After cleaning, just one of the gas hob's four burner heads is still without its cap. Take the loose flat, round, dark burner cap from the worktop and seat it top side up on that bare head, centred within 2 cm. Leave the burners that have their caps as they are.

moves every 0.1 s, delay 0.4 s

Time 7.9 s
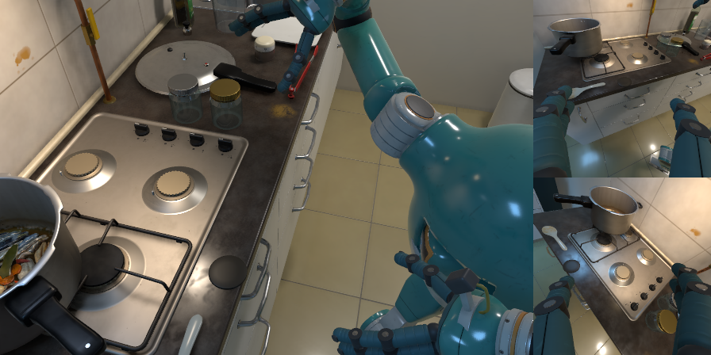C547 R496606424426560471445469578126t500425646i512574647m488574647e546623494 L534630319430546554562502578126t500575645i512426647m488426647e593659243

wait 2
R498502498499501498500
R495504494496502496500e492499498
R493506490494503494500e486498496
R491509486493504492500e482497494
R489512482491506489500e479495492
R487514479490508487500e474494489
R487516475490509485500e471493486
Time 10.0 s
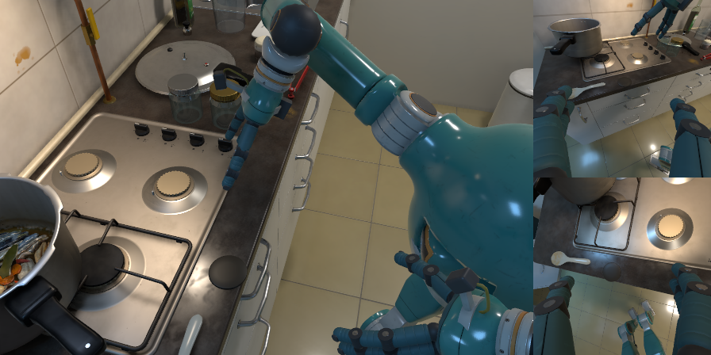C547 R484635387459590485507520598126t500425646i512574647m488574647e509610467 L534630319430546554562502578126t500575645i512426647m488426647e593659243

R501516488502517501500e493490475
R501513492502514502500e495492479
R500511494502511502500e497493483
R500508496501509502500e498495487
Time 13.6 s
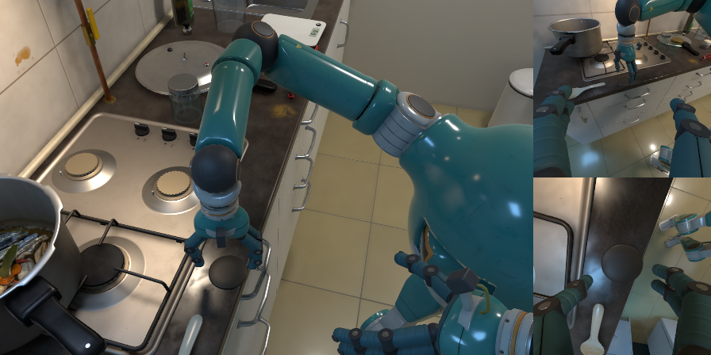C547 R480676364500600500600500506080t500451646i512548647m488548647e493610437 L534630319430546554562502578126t500575645i512426647m488426647e593659243

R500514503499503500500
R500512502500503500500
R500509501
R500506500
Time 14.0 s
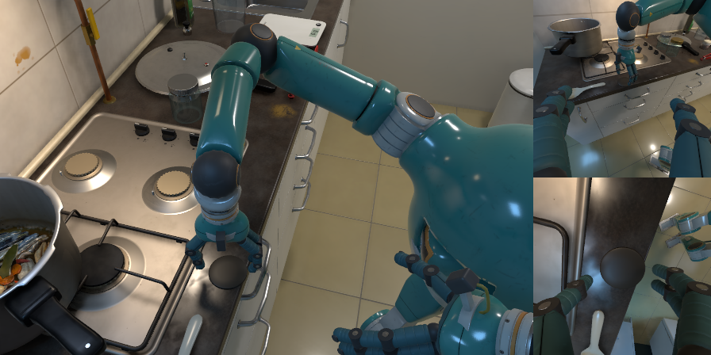C547 R480680365500600500600500503080t500451646i512548647m488548647e493611437 L534630319430546554562502578126t500575645i512426647m488426647e593659243

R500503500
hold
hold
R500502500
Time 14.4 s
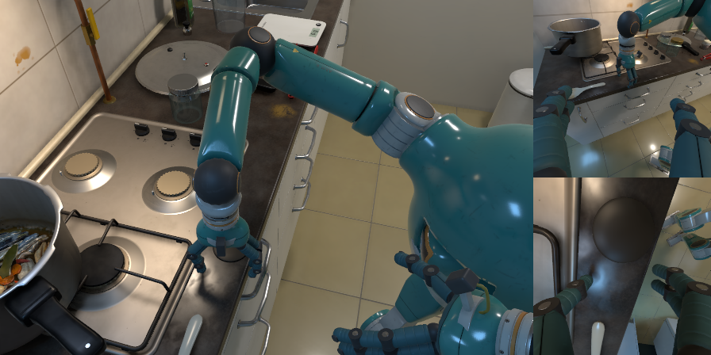C547 R480685366500600500600500500080t500451646i512548647m488548647e492613438 L534630319430546554562502578126t500575645i512426647m488426647e593659243

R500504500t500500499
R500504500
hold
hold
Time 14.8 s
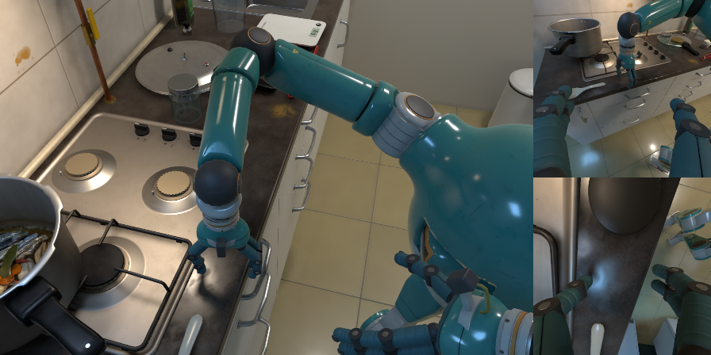C547 R480685366500600500600500500080t500451646i512548647m488548647e492613438 L534630319430546554562502578126t500575645i512426647m488426647e593659243

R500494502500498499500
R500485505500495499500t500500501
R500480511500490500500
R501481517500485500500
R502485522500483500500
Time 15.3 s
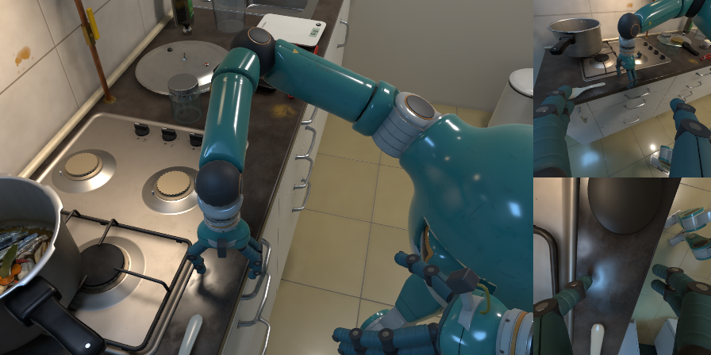C547 R480685366499600500600501500080t500451645i512548647m488548647e492613438 L534630319430546554562502578126t500575645i512426647m488426647e593659243

R502488525501483500500e511497523
R502492527501483500500
R502495527500482500500
R501498526500482500500
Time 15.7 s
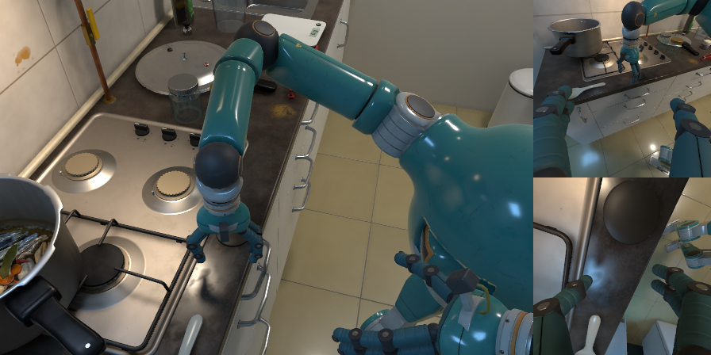C547 R480678370500600500599500515080t500451646i512548647m488548647e494612443 L534629319430546554562502578126t500575645i512426647m488426647e593659243

R501501522501483500500
R501504516501485500500
R501505510501488500500
R500504505500491500500
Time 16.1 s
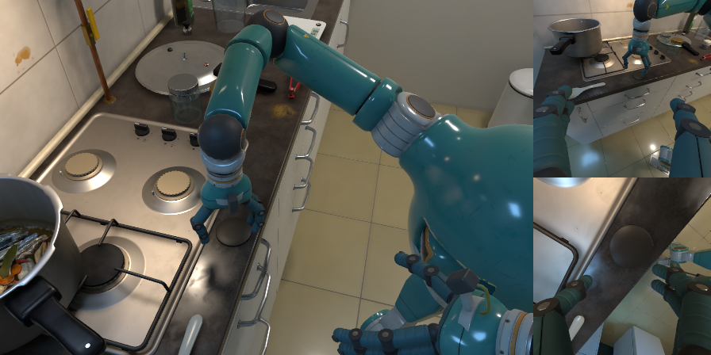C547 R481674382499600499591501540080t500451646i512548647m488548647e499612454 L534630319430546554562502578126t500575645i512426647m488426647e593659243

R500503502500493500500
hold
R500501500
hold
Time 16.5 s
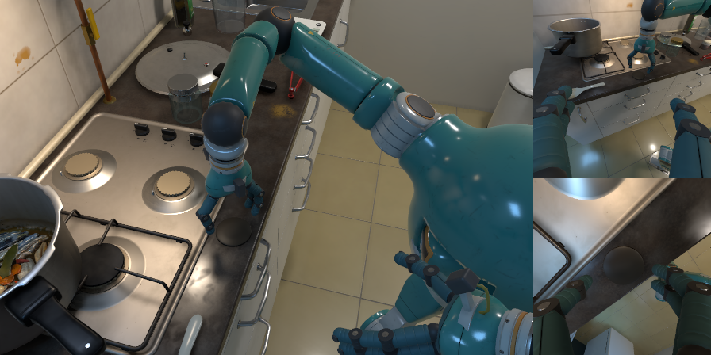C547 R482676389500600500580500560080t500451646i512548647m488548647e502614461 L534630319430546554562502578126t500575645i512426647m488426647e593659243

hold
R500505500
R500510500500499499500
R500514499
R499515499
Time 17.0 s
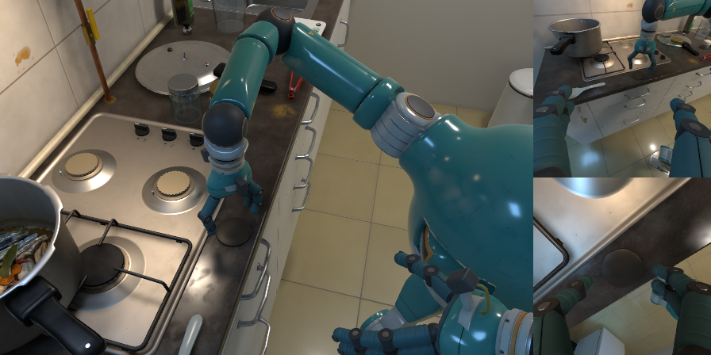C547 R482676390500600500576500565080t500451646i512548647m488548647e502615461 L534630319430546554562502578126t500575645i512426647m488426647e593659243

R500514500
R500512500
R500509500
R500507500
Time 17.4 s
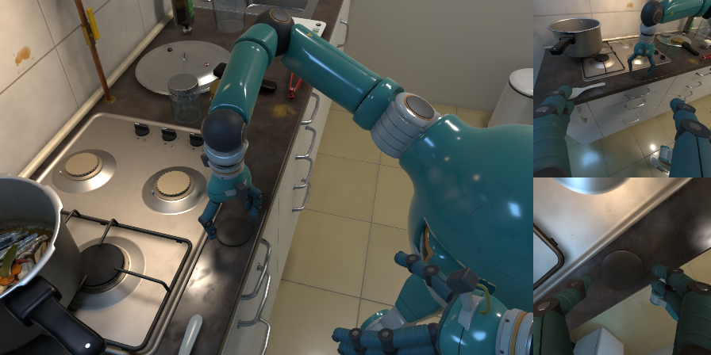C547 R482680389500600500575500566080t500451646i512548647m488548647e502616461 L534630319430546554562502578126t500575645i512426647m488426647e593659243

R500506500
hold
R500506500499500501500
hold
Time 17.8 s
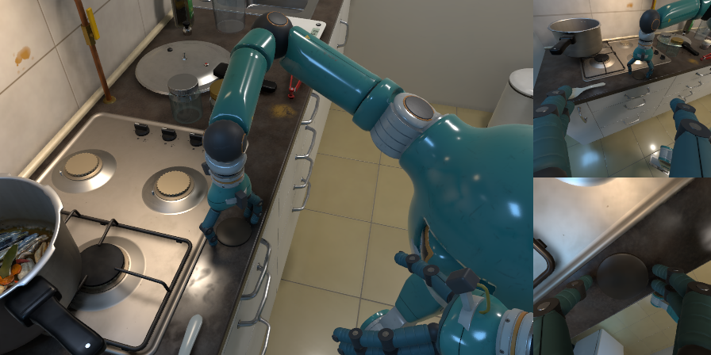C547 R481685389501600500575500566080t500451646i512548646m488548646e501617460 L534629319430546554562502578126t500575645i512426647m488426647e593659243

R500505500t500504500i500495501m500495501
R500504500t500512500i500487501m500487501
R500502500
hold
Rt500496500i500502500m500501500
hold
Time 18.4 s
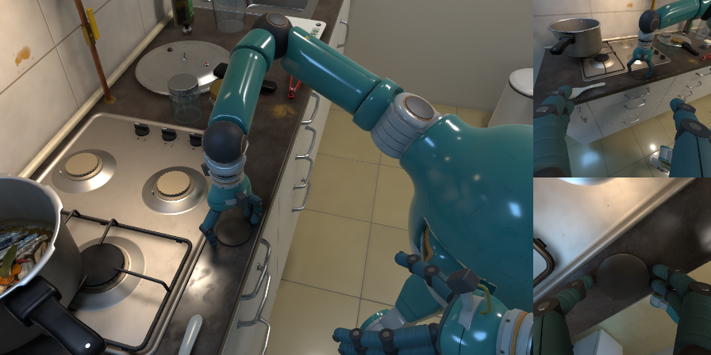C547 R481685389501600501575499566080t500451646i512548646m488548646e501617460 L534630319430546554562502578126t500575645i512426647m488426647e593660243

hold
Rt500503500i500497500m500496500
Rm500496500
hold
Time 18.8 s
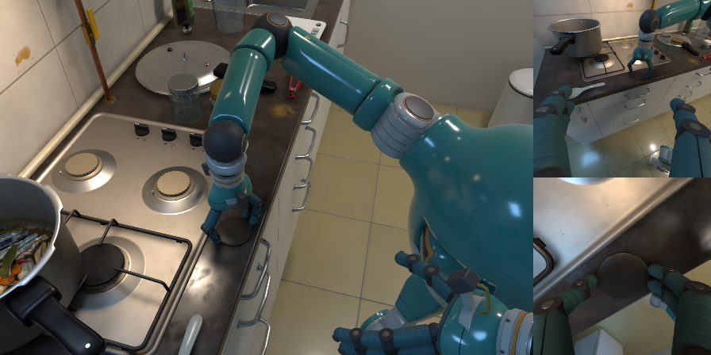C547 R482685389501600500575499566069t500456646i512543647m488543647e501617460 L534630319430546554562502578126t500575645i512426647m488426647e593659243

hold
R500502497500505501500
R502502494499510501500e499496496
R503502491499514501500
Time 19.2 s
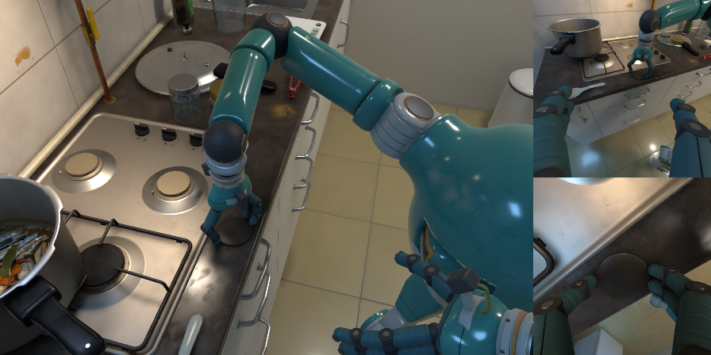C547 R482685389501600500575499566069t500457646i512543646m488543646e501617460 L534629319430546554562502578126t500575645i512426647m488426647e593659243

R505502490499517500500
R505502490499518500500
R504502490500518501500
R505502489500518501500
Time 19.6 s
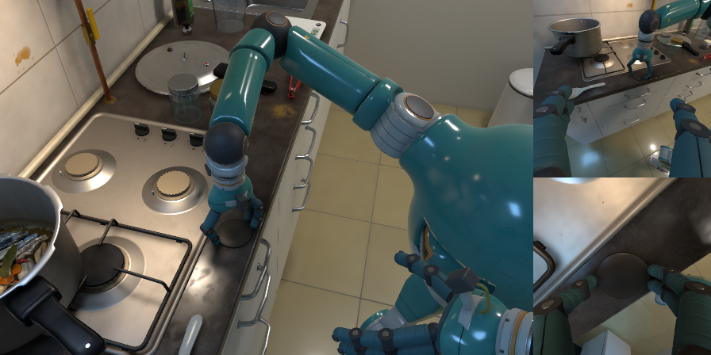C547 R482685388500600500581500558068t500457646i512542646m488543646e501616459 L534629319430546554562502578126t500575645i512426647m488426647e593659243

R505502489499518500500
R505502490499518500500
R505502490499517501500
R505503488499516502500
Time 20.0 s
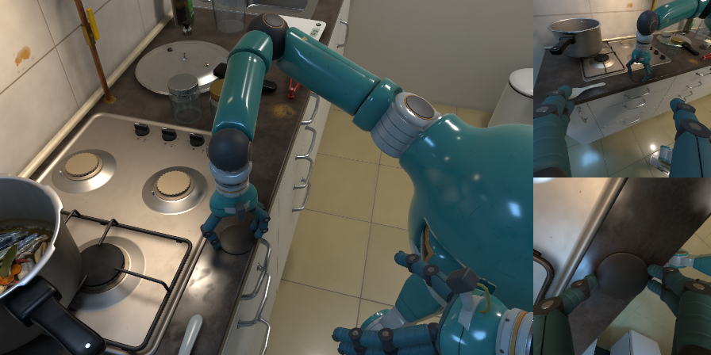C547 R484685384500600501594500535068t500457646i512542646m488542646e499615456 L534629319430546554562502578126t500575645i512426647m488426647e593659243

R506503488499514503500
R506504488500509503500e497493490
R505503490500504503500e497495489
R504503493
